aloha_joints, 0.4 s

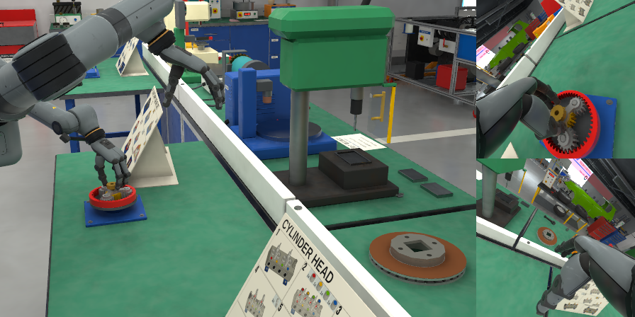R joints 83 104 -58 119 -97 87 -114, 481 -296 1256, 0 0 -100, 87 -50 0, 96, tips 17 -13 122, 29 106 123, 6 107 125, -18 107 121. L joints 17 76 -54 135 47 -38 11, 410 140 917, 0 -2 -100, -56 83 -1, 36, tips 16 -20 123, 26 -73 125, 6 -73 124, -13 -40 61. Torso joints 745. Base. Camera -58 -1397 1559, 48 81 -34, 86 -52 -1
[0.297, 1.326, -0.936, 2.360, 0.824, -0.657, 0.198, 0.38, 0.016, -0.020, 0.123, 0.026, -0.073, 0.125, 0.006, -0.073, 0.124, -0.013, -0.040, 0.061, 1.457, 1.812, -1.013, 2.076, -1.698, 1.525, -1.992, 1.00, 0.017, -0.013, 0.122, 0.029, 0.106, 0.123, 0.006, 0.107, 0.125, -0.018, 0.107, 0.121, 0.745, 0.000, 0.000, 0.000]

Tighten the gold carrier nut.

[-0.010, 0.943, -0.825, 2.378, 0.030, -1.193, 1.041, 0.32, 0.016, -0.024, 0.123, 0.025, -0.068, 0.124, 0.006, -0.070, 0.125, -0.013, -0.040, 0.067, 1.456, 1.813, -1.013, 2.076, -1.700, 1.523, -1.992, 1.00, 0.017, -0.013, 0.122, 0.029, 0.106, 0.124, 0.006, 0.107, 0.125, -0.018, 0.107, 0.121, 0.745, 0.000, 0.000, 0.000]
